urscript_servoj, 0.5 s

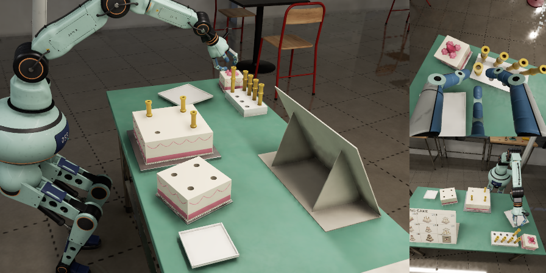R joints -20 41 63 19 31 85, 694 314 181, 48 40 -78, 26 -91 -31, 35, tips 0 -25 146, 22 12 147, -22 13 146. Torso joints 153. Base. Camera 617 -1393 779, -1 87 -50, 100 2 1
servoj([-0.3515, 0.7116, 1.0919, 0.3257, 0.5409, 1.4917])
rq_move(193)
set_thumb([0.000, -0.025, 0.146])
set_index([0.022, 0.012, 0.147])
set_middle([-0.022, 0.013, 0.146])
set_torso([0.153])
set_base([0.000, 0.000, 0.0000])

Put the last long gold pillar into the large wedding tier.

servoj([-0.3524, 0.7839, 1.0360, 0.3501, 0.5138, 1.4692])
set_index([0.022, 0.012, 0.146])
set_middle([-0.022, 0.012, 0.146])
